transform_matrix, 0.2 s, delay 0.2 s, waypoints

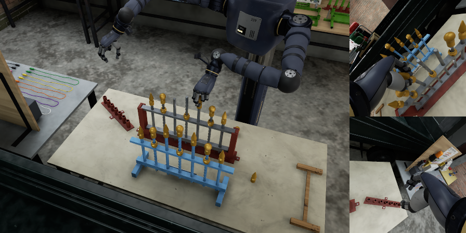R 659 -421 425, 0 0 -100, 90 -43 0, 40, tips 15 19 124, 24 74 125, 6 74 125, -10 41 66, -22 40 59. L 535 42 330, 9 4 -100, -99 -7 -9, 7, tips 14 -37 123, 24 -57 125, 5 -63 125, -10 -43 56, -22 -41 51. Base. Camera 1344 648 1252, -51 -48 -71, -68 74 -1
right matrix: 0.426 0.905 0.002 0.659 0.905 -0.426 -0.001 -0.421 0.000 0.003 -1.000 0.425; gripper: 0.040; thumb: 0.015 0.019 0.124; index: 0.024 0.074 0.125; middle: 0.006 0.074 0.125; ring: -0.010 0.041 0.066; little: -0.022 0.040 0.059
left matrix: 0.075 -0.993 0.091 0.535 -0.997 -0.072 0.037 0.042 -0.030 -0.093 -0.995 0.330; gripper: 0.007; thumb: 0.014 -0.037 0.123; index: 0.024 -0.057 0.125; middle: 0.005 -0.063 0.125; ring: -0.010 -0.043 0.056; little: -0.022 -0.041 0.051
base: 0.000 0.000 0.000

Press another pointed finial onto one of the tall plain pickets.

right matrix: 0.414 0.910 0.004 0.661 0.910 -0.414 -0.004 -0.421 -0.002 0.005 -1.000 0.424; middle: 0.006 0.075 0.125
left matrix: 0.075 -0.994 0.079 0.534 -0.997 -0.072 0.041 0.043 -0.035 -0.081 -0.996 0.311; gripper: 0.000; thumb: 0.018 -0.064 0.111; index: 0.021 -0.044 0.120; middle: 0.005 -0.048 0.119; ring: -0.011 -0.043 0.056; little: -0.022 -0.042 0.050
base: 0.000 0.000 -0.001
